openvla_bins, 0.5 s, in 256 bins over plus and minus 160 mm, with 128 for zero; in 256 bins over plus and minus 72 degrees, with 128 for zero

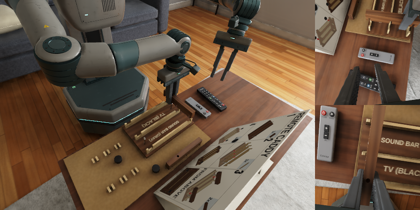R 59 -24 731, -2 69 72, -77 45 -45, 18. L 254 -122 706, -25 88 40, -85 -40 34, 32. Camera 1014, 3 -68 -73

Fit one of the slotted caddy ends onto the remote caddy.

128 133 134 128 128 128 0 128 128 128 128 128 128 64
